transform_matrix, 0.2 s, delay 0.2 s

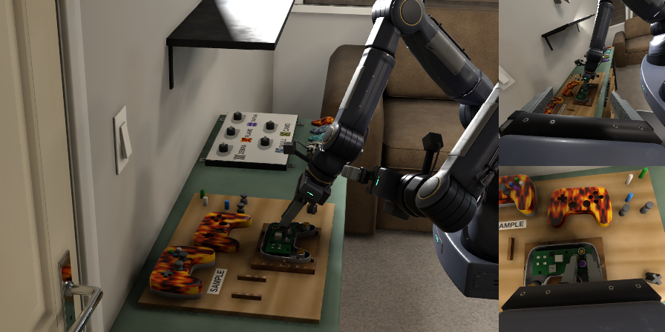R 509 33 890, 51 -1 -86, 0 -100 0, 17. L 323 346 1132, 44 -86 -26, -86 -31 -40, 110. Base. Camera 358 1631 1700, 13 -91 -39, -99 -15 1
right matrix: 0.858 -0.004 0.513 0.509 -0.002 -1.000 -0.006 0.033 0.513 0.004 -0.858 0.890; gripper: 0.017
left matrix: -0.259 -0.862 0.436 0.323 -0.401 -0.315 -0.860 0.346 0.879 -0.398 -0.264 1.132; gripper: 0.110
base: 0.000 0.000 0.000

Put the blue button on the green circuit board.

right matrix: 0.856 -0.005 0.517 0.510 -0.005 -1.000 -0.001 0.032 0.517 -0.002 -0.856 0.907; gripper: 0.025
left matrix: -0.259 -0.862 0.436 0.323 -0.403 -0.314 -0.860 0.346 0.878 -0.399 -0.266 1.132
